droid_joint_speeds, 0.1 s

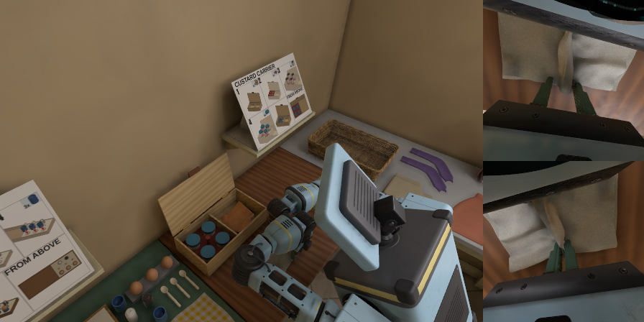R joints 109 13 -82 91 -99 96 77, 485 -4 14, -6 0 -100, -1 100 0, 7. L joints 125 11 -101 110 88 -80 100, 391 -18 14, 2 0 -100, 1 -100 0, 40. Torso joints 336. Base. Camera 82 678 1141, 51 -57 -65, -74 -67 0

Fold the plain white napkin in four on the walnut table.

[0.00, 0.00, 0.00, 0.00, 0.00, 0.00, 0.00, 0.96, -0.01, -0.01, -0.01, 0.01, -0.02, 0.01, 0.02, 0.71, 0.000, 0.000, 0.000, 0.00]
